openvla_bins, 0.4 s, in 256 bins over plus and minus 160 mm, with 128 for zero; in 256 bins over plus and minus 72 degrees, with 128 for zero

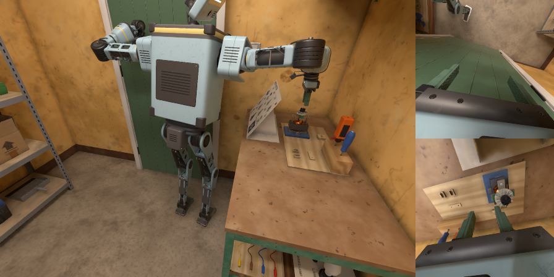R 534 -199 1040, 6 86 51, 26 -50 82, 43. L -466 -577 1385, -1 85 53, -98 -11 16, 110. Base. Camera 602, 1 -85 -52

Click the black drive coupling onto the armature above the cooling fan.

115 130 93 130 125 133 167 128 128 128 128 128 128 255 128 128 128
